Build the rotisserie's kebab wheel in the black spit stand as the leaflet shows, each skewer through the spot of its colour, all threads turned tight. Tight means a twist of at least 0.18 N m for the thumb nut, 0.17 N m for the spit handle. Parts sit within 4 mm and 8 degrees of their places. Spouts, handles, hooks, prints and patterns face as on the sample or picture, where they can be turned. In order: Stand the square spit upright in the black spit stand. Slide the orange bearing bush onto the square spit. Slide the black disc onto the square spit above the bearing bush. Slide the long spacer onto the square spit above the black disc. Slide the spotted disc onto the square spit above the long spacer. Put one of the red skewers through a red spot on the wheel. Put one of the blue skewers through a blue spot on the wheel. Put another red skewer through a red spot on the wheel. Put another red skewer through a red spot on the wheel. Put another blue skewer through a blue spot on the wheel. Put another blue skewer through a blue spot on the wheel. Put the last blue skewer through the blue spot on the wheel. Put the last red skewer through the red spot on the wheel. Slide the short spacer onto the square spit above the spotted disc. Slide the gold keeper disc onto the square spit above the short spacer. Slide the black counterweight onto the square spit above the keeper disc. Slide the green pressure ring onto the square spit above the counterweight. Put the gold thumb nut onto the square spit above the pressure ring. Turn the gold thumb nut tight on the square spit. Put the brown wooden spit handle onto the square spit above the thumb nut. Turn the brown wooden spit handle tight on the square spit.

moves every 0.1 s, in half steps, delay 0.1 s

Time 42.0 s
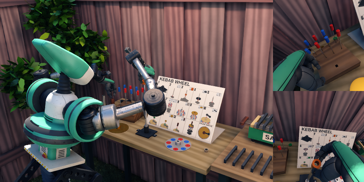C521 R505631648483592534589499546020t515528624i523563625m506563625r490542556l478542551e514622544 L452673702515598490446500416013t515473624i515433625m507457574r490460566l479461560e345634689

R500504500499500497500
R499510502495500496500
R499530502
R499546502
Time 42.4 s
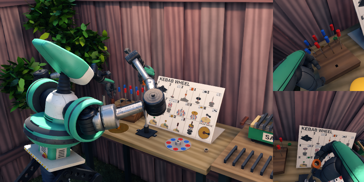C521 R505634648485593532588498547020t515528624i523563625m506563625r490542556l478542551e514622545 L452673702515598490446500416013t515473624i515433625m507457574r490460566l479461560e345634689

R500550500t501510498i500496499m500495499r500501500
R501538498t501508498m500496499
R501528498
R500518500
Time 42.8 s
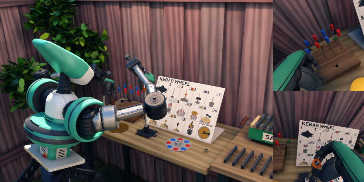C521 R505643648485593532589498546021t515527624i524563625m507563626r490543556l478542551e515626543 L452673702515598490446500416013t515473624i515433625m507457574r490460566l479461560e345634689

Ri499497499
hold
hold
hold
